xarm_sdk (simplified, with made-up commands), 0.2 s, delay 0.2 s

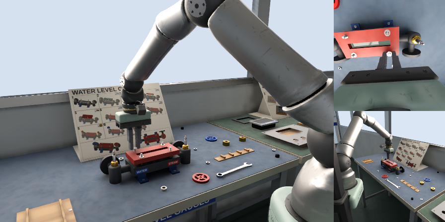R 528 -285 949, 0 1 -100, 80 60 0, 14. Camera 321 472 1262, 12 -96 -24, -99 -12 0
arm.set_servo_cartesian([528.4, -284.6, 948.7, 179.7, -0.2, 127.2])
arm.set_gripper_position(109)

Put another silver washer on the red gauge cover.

arm.set_servo_cartesian([527.5, -285.0, 946.9, 179.7, -0.2, 127.2])
arm.set_gripper_position(71)
